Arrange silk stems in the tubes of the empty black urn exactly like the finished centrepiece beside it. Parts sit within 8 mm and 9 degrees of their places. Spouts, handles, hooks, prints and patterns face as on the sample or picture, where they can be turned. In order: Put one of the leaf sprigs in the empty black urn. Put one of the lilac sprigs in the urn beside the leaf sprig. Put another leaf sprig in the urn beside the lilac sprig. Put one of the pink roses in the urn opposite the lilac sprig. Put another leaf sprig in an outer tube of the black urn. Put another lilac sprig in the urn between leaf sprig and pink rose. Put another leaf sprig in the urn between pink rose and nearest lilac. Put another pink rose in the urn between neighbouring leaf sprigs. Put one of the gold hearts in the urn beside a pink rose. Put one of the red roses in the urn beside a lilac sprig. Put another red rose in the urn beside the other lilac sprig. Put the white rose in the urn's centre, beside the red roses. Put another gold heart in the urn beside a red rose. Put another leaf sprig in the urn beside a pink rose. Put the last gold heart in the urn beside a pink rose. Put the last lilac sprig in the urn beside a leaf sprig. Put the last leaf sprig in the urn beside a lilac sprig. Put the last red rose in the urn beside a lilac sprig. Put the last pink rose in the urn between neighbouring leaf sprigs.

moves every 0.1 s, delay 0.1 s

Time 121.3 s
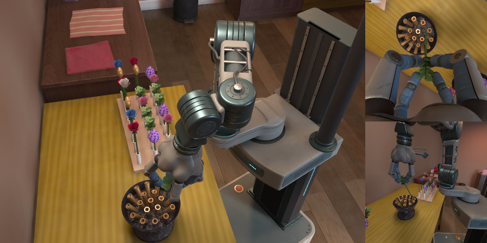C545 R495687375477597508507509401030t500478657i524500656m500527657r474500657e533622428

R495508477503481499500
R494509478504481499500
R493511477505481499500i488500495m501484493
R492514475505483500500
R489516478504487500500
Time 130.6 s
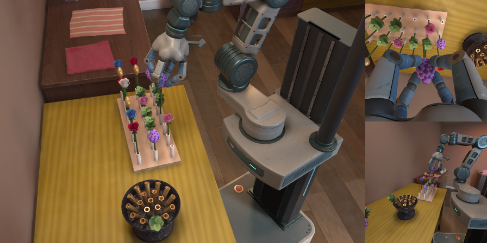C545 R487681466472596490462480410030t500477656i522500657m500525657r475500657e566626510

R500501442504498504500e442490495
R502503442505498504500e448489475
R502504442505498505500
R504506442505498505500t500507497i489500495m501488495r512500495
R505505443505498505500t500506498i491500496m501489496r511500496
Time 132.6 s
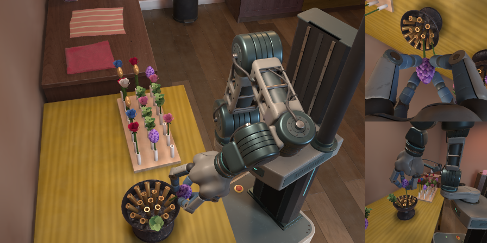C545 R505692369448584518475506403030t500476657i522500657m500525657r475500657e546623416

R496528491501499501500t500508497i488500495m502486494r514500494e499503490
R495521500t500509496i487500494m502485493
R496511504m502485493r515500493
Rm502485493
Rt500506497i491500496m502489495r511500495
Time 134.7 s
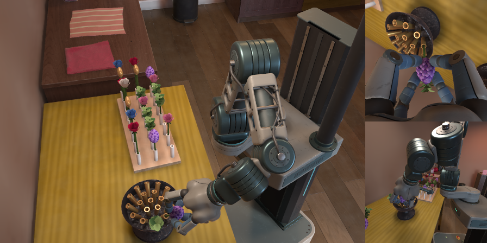C545 R500713372445581519477506403030t500476656i523500657m500525657r475500657e543624415

Ri491500496m502490496
Rm502490496
Ri492500496m502491496r509500496
Rt500502499i496500498m501496498r504500498
R500499500t500499500i501500500m500501500r499500500
R501498500t500497500i503500500m500502500r498500500
R502498500t500496500i505500500m500504500r496500500
R504494499t500487500i515500500m500513500r487500500
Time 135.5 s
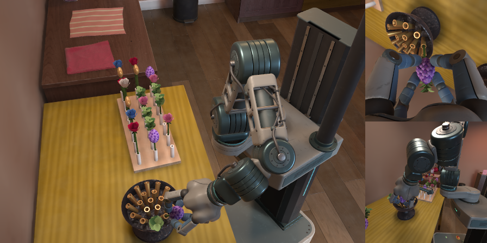C545 R500712372445581519477506403034t500474657i525500657m500527657r473500657e543624415

R508489497t500487500i515500500m500513500
R513481497t500490500
R517474498499501500500t500496501i505500500m500504500r496500500
R516473506497503500500
R512478518496506499500
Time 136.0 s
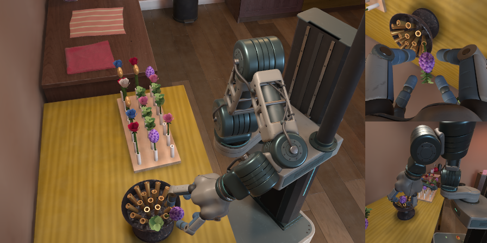C545 R506703371445582518476505403061t500460657i540500657m500540657r460500657e546622418

R506484532494509499500
R501489541491513499500
R498492545490515499500
R496495544490516498500
R495496542490516498500
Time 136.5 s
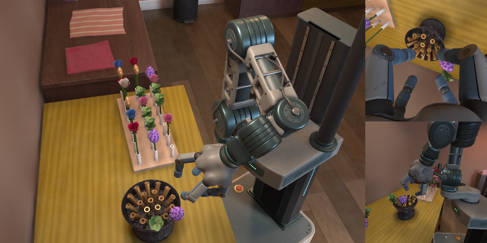C545 R508696389450585515458491410061t500460658i540500657m500540657r460500657e539620440

R493496542490516498500
R492496542490516498500
R491496542491516497500e474509542
R490496541491516497500e473507539
R488496541491517497500e476505540
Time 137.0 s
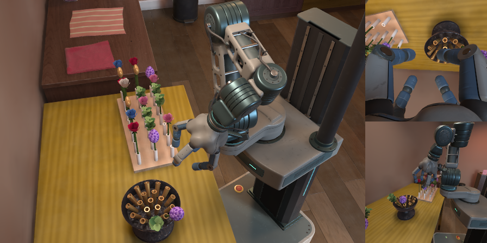C545 R505694411458590512434478428061t500460658i540500657m500540657r460500657e526625464

R489496540491517498500e480502542
R488496540492517498500e488501543
R487497540492517497500e496504545
R487498538492517496500e505506547
R487500538492517497500e512506549
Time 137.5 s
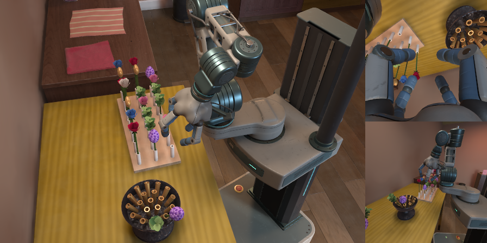C545 R499693431465593509415472456061t500460658i540500657m500540657r460500657e521627487

R486501539492516497500e520508547
R487503539493516497500e529509544
R488505538493517497500e539510538
R489507539493517497500
R490509539493517497500
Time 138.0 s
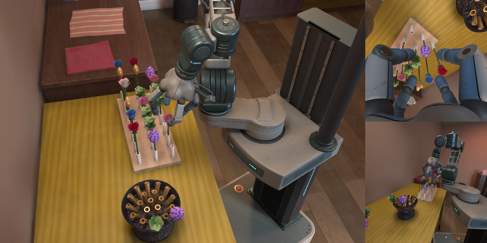C545 R492694452473596505404473488061t500460658i540500657m500540657r460500657e539632508

R491511538493517497500e576507494
R493512537493517497500e569497478
R494513538493517496500e550490470
R494514537493517496500
R494516537493517496500
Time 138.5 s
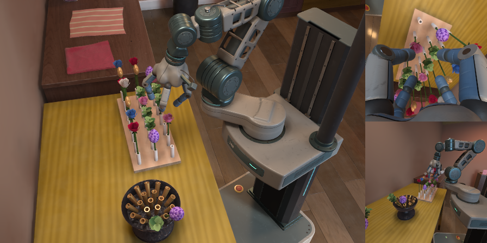C545 R488701472480598502404480521061t500460658i540500657m500540657r460500657e568631498

R494517538493517496500
R494519540495516497500
R494522542496513497500
R496522536497508498500
R496520525499504499500
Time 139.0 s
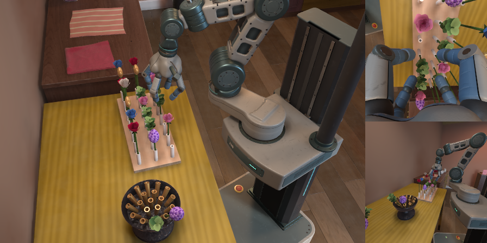C545 R486711492487599497413490548061t500460658i540500657m500540657r460500657e562623490

R498513513500502500500
R499506504
hold
hold
hold
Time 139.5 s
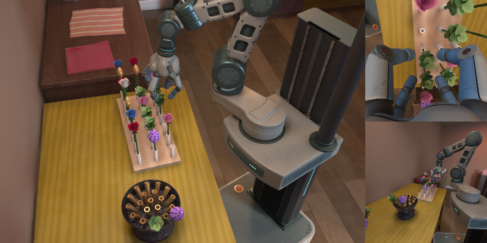C545 R485716497487599496414490550061t500460658i540500657m500540657r460500657e559622491

hold
R499509500t500505500i496500500m500496500r504500500e494498506
R497518500e488496510
R497520500t500506500i496500500m500496500r504500500e486496509
R498516499t500506500i496500500m500496500r504500500e489497506
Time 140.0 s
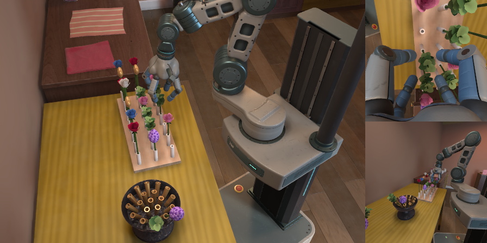C545 R484720497487599496414491550054t500464658i537500657m500537657r463500657e555621494

R499509499t500506500i496500500m500496500r504500500e494498505
R500504500t500506499i496500500m500496500r504500500e497499504
R500501500t500506499i496500500m500496500r504500500
Rt500505500i496500500m500496500r504500500
Rt500504500i496500500m500496500r504500500
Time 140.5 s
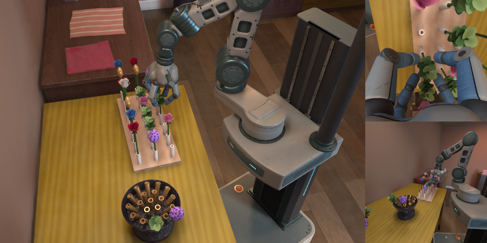C545 R484724497487599496414490550039t500474657i531500657m500531657r469500657e553621495

Rt500504500i496500500m500496500r504500500
R500500500t500504500i496500500m500496500r504500500
Rt500499500i501500500m500501500r504500500
Ri501500500m500501500r504500500
Rr504500500
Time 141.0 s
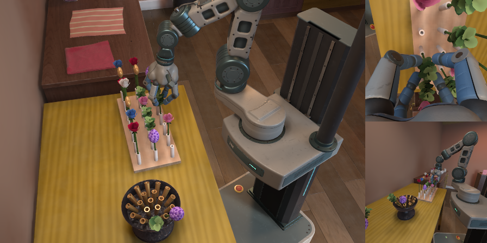C545 R484724497487599496414490550035t500476657i529500657m500530658r475500657e553621495

Rr504500500
R500499500r504500500
R500492500t500502499i496500498m500495498r503500498
R500483500t500505498i491500497m500491497r507500497e511501505
R500472500i492500497m500493497r506500497e516501506
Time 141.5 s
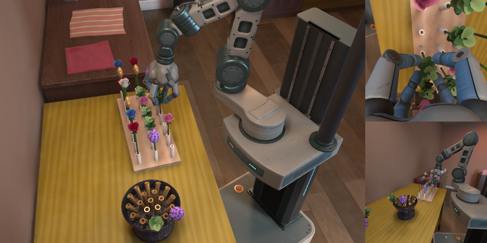C545 R484721497487599496414490550033t500477657i529500657m500528657r478500657e555621496

R500463500i491500497m500492497r507500497
R500457499500499500500t500505498i490500497m500491497r508500496
R500453497500498501500t500506498i489500496m500490497r510500496
R502452488501497502500t500507497i487500495m500488495r511500495
R503455477502494503500t500507497i486500494m500487495r513500494
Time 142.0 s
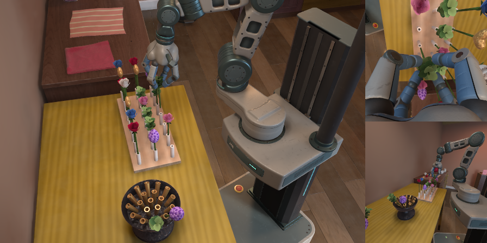C545 R484698495485599497413488548031t500478656i528500657m500527657r479500657e565623496

R504462463502491504500t500508497i485500494m500486494
R505469454502490505500
R505478454503490505500e495513519
R504485458503491504500e478509527
R503489460502491503500e461501529
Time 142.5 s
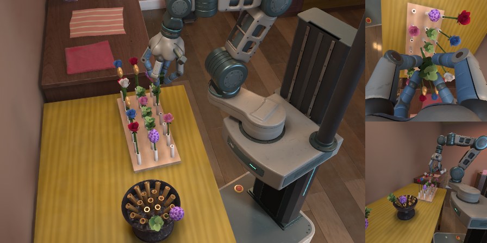C545 R486683474477597498408478532030t500478657i528500657m500527657r479500657e566629504

R503491456503491504500e445494522
R504493451504490505500
R505498446505489506500
R505503444505489506500
R507508443505488506500
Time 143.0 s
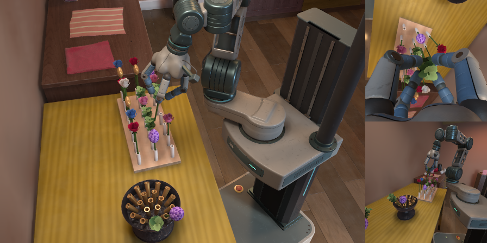C545 R488681448468595499406468512030t500478657i528500657m500527657r479500657e540624504

R509511443505488506500
R513512445505488506500
R517512447505488506500
R521513448506487506500
R524512449506487506500
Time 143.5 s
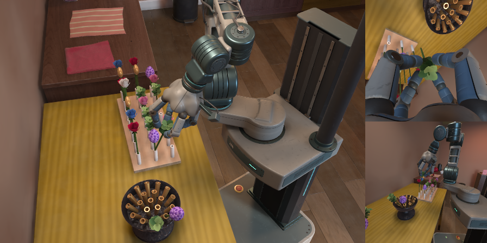C545 R495687420458591501410458488030t500478657i528500657m500527657r479500657e529621481

R526511449506488506500
R528511450506488506500
R529512451507488505500
R528512452507489505500
R524513457505492504500
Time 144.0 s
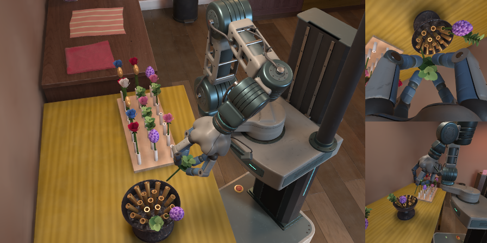C545 R509693393448586502420453464030t500478657i528500657m500527657r479500657e535621451

R519513463503494503500
R510513477
R501513489
R497509497
hold
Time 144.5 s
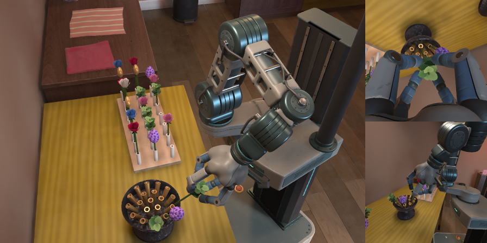C545 R513700382446584502423451459030t500478657i528500657m500527657r479500657e539624439

hold
hold
hold
R499502503499499500500
R498505505497498500500
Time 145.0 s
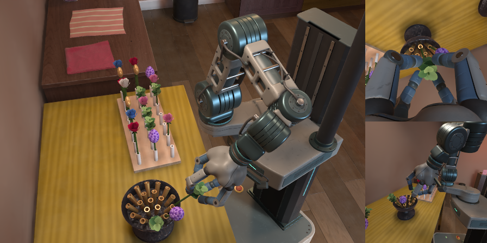C545 R513700382446584501423451458030t500478657i528500657m500527657r479500657e539624440

R496507506
R494510504
R493513502500500499500
R492514502
R492514503500500500500
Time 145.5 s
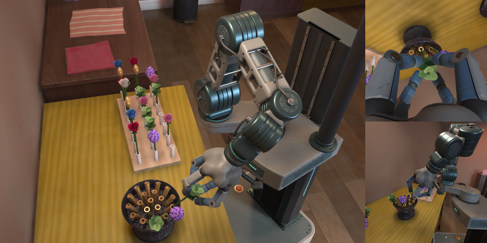C545 R510706384446584499423451459030t500478657i528500657m500527657r479500657e538624444

R493514502
R496511501500500501500
R498508501500500502500
R499504501
hold
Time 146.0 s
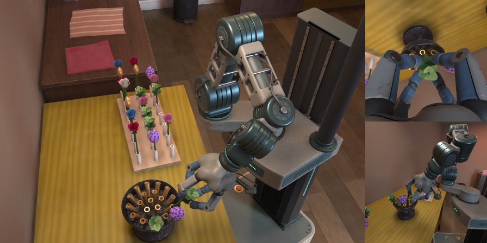C545 R508711385444583499425449458030t500478657i528500657m500527657r479500657e538624443

hold
R500499500t500506497i488500495m499489496r509500496
R501499500t500502499i496500499m500496499r503500499
R501498500t500499500i501500500m500501500r499500500
R502497500t500497500i503500500m500503500r497500500
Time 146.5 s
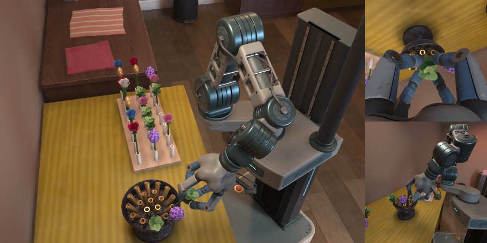C545 R508711385445583499425449459033t500477657i529500657m500528657r478500657e538624443

R505492500t500495500i505500500m500505500r495500500
R509486500t500483500i515500500m500516500r482500500
R514479502t500485500i511500500m500512500r484500500
R515474507500502499500t500490500i506500500m500506500
R510476518500504498500
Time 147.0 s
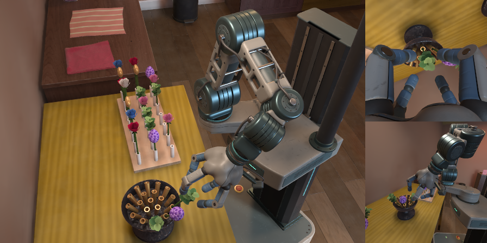C545 R513702386445584499424450459062t500460657i541500657m500541657r461500657e538623445

R501481531499506497500
R492487543499510495500t500500501
R486491550498513494500r500500501
R481494551499514493500
R478496551499514493500
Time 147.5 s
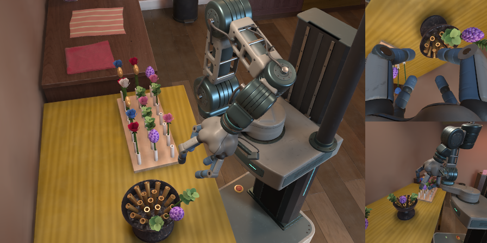C545 R510695408453588505414456475062t500460658i541500657m500540657r460500658e531621464

R476498551499515494500
R475499550500515495500
R474500549500514496500
R473502548499513497500
R473504548498513498500
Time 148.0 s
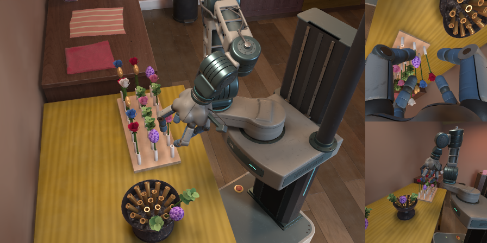C545 R497695434464592514407464499062t500460658i541500657m500540657r460500658e530622487

R473505548498513500500
R475507548497513502500
R477509549497513503500e528502528
R478512550496513504500e534499524
R480514550495512505500e537497518
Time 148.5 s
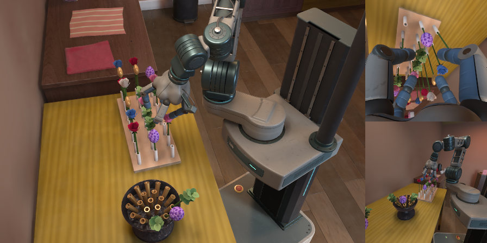C545 R484700460466592517410462523062t500460658i541500657m500540657r460500658e543623503

R482515549495511506500e537496513
R484517549495511506500e534496506
R486519548495509506500e528496500
R487520544496507505500e520496495
R489518534497504503500
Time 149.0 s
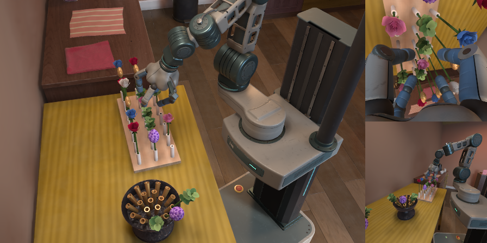C545 R476709485460590516420457541062t500460658i541500657m500540657r460500658e558621504

R490516523
R493510511
R497504503500500501500
hold
hold
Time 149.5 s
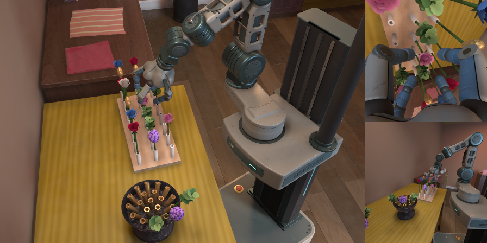C545 R473713492459590516421456543062t500460658i541500657m500540657r460500658e558620503

hold
hold
R497509502t500507500i494500500m500494500r507500500
R493517503t500513500i488500500m500488500r513500500
R492518503t500513500i488500500m500488500r513500500
